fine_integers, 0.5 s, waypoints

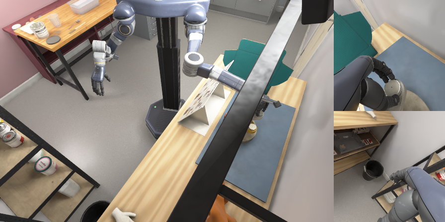R 406 -282 200, 0 0 -100, 100 0 0, 96, tips 15 -12 123, 21 106 124, 4 106 125, -13 107 122, -28 104 102. L 421 621 183, 12 13 -98, 85 -53 3, 32, tips 15 -23 125, 24 -69 125, 6 -70 126, -10 -42 56, -22 -42 51. Base. Camera 1098 311 1021, -57 -18 -80, -22 97 -6
40606,-28204,20022,-22194,-22190,16,9600,1493,-1203,12306,2112,10564,12424,394,10632,12533,-1255,10668,12163,-2816,10435,10223,42097,62149,18332,-26842,-14889,-2600,3151,1462,-2281,12480,2363,-6898,12549,609,-6967,12556,-1005,-4216,5612,-2197,-4233,5092,0,0,0

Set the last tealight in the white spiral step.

40595,-28186,20032,-22197,-22196,2,9600,1492,-1200,12307,2113,10562,12425,393,10631,12533,-1256,10666,12164,-2816,10434,10224,42117,61925,18296,-26494,-14653,-2696,1085,1579,-3275,12231,2295,-6398,12443,607,-6526,12436,-1050,-4163,5680,-2162,-4234,5077,17,-4,0
